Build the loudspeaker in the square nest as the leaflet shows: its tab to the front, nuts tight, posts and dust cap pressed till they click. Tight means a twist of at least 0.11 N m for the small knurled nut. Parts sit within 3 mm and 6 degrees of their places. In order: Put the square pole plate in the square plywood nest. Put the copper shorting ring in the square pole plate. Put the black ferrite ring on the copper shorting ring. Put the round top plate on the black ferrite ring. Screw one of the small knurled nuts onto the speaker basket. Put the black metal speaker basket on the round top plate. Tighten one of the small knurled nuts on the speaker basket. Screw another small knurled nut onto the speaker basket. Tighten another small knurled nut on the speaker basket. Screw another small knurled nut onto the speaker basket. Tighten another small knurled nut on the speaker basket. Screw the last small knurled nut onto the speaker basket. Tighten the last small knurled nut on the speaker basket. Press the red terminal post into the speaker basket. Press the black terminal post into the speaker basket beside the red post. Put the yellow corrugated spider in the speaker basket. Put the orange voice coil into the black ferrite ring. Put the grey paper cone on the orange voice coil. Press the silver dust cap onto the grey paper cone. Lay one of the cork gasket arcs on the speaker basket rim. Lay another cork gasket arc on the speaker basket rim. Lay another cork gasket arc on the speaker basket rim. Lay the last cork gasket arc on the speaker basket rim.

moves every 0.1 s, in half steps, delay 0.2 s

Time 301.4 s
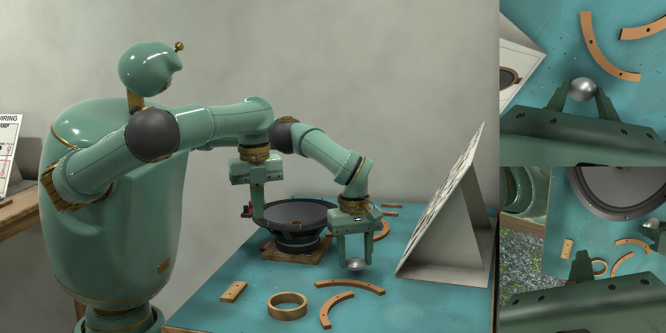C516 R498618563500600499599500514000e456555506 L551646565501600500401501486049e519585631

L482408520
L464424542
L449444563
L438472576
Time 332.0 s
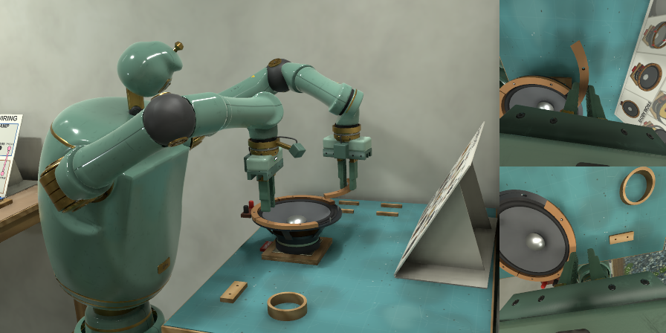C516 R504618575500600500464500407020e462552517 L553621610502600500586499449015e519555674

L466514423497480499500
L476518447499486498500
L487512475
hold
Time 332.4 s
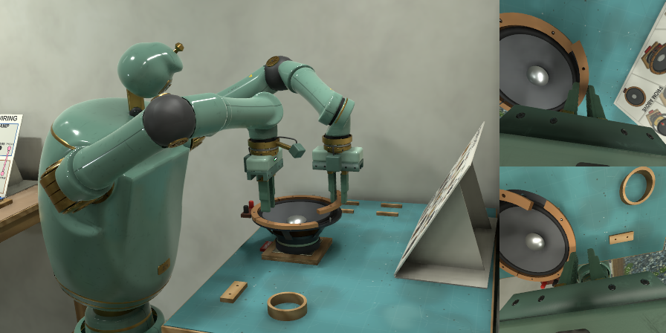C516 R504618575500600500464500407020e462552517 L546623593502600500593498462015e518552659

L500500500498500501500
hold
hold
L498502501
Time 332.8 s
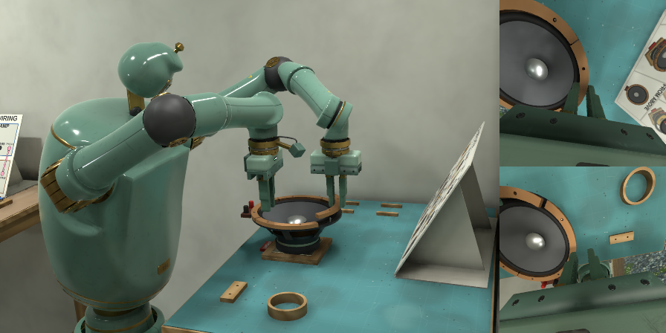C516 R504618575500600500464500407020e462552517 L545624592501600499593499463015e518552659

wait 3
L498508501500498500500
L498516501500496500500
L498518501
L497516499
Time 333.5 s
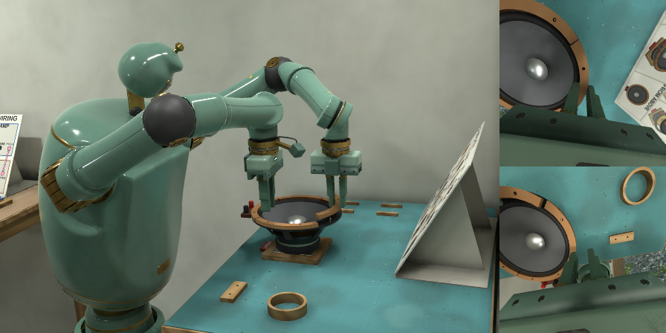C516 R504618575500600500464500407020e462552517 L545625593501600499593499464015e518553658

L497512499
L498512501
hold
hold
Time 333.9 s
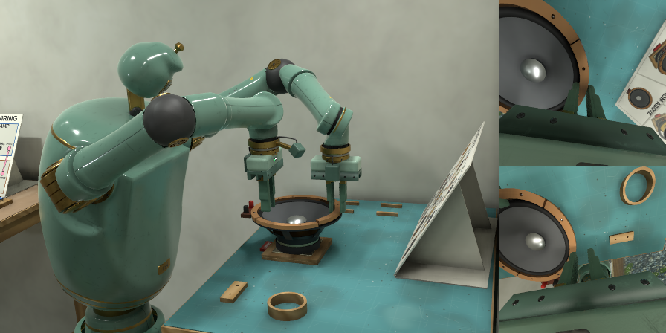C516 R504618575500600500464500407020e462552517 L545628592501600499593499464015e519554658

hold
L499500498499500498514
L500500500499500498505
L499498503
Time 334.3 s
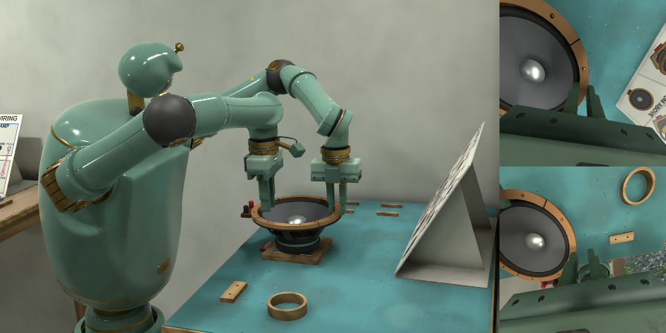C516 R504618575500600500464500407020e462552517 L545628592502600499593498465029e519554658

L501480509
R498502501500500500525 L506458518500500500525
L515442540
L523438563501500502500
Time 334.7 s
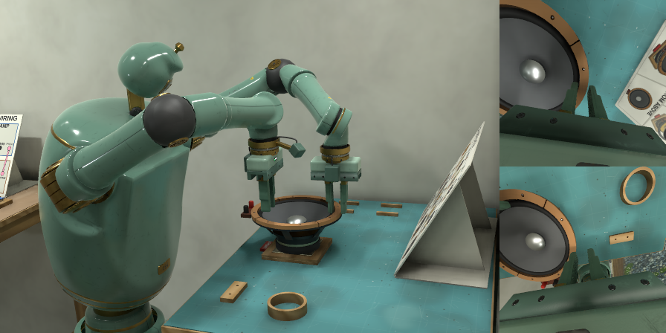C516 R504618575500600500464500407020e462552517 L546625594502600499593498465020e518552661

L527440573
L527444570
L522456557
L516468542
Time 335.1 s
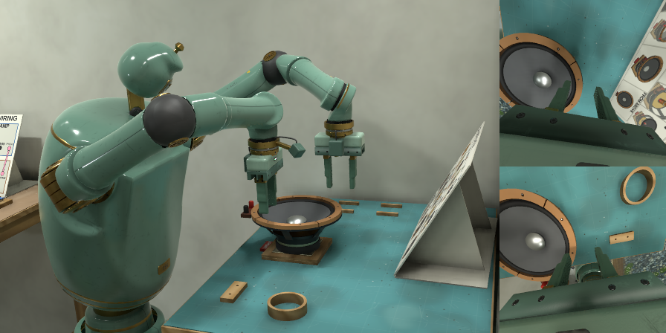C516 R504618575500600500464500407045e462552517 L551611608501600499594498465045e515548672

L507484524
hold
hold
hold
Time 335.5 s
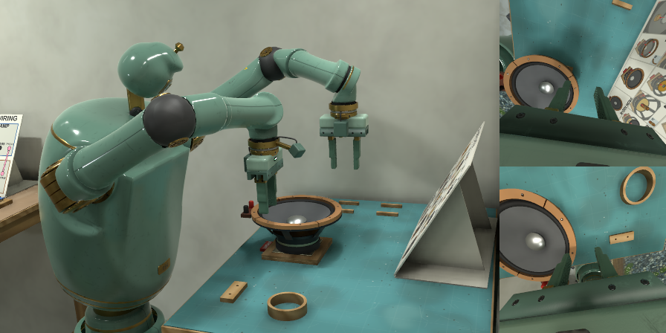C516 R504618575500600500464500407045e462552517 L554606614501600499594499465045e514547676

hold
hold
hold
hold
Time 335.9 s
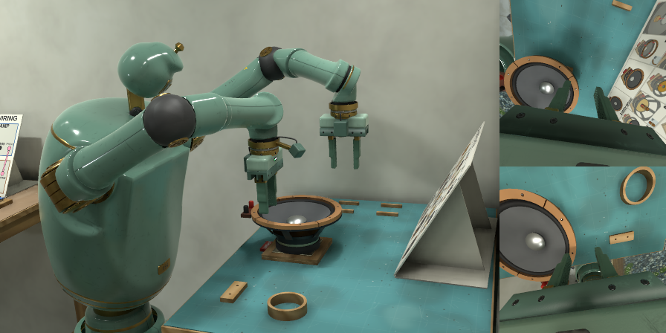C516 R504618575500600500464500407045e462552517 L554606614501600499594499465045e514547676

hold
hold
hold
hold
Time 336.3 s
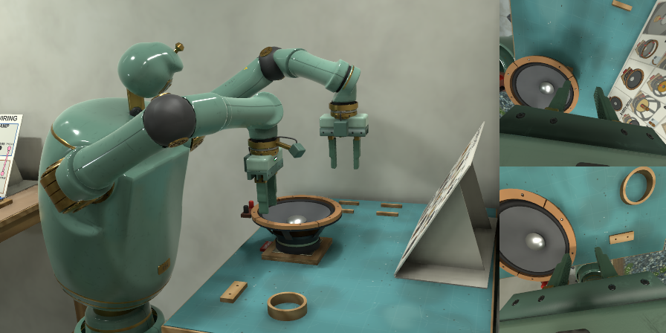C516 R504618575500600500464500407045e462552517 L554607614501600499594499465045e514547675

hold
hold
hold
hold
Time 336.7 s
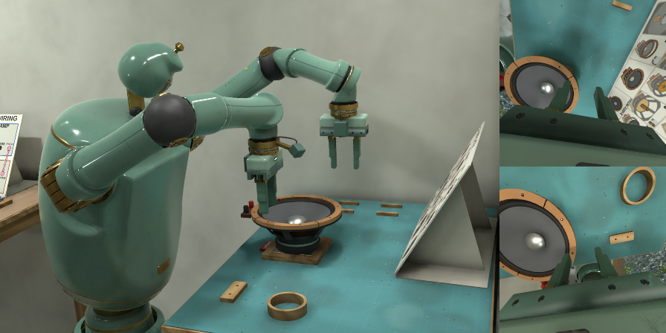C516 R504618575500600500464500407045e462552517 L554607614501600499594499465045e514547675

done
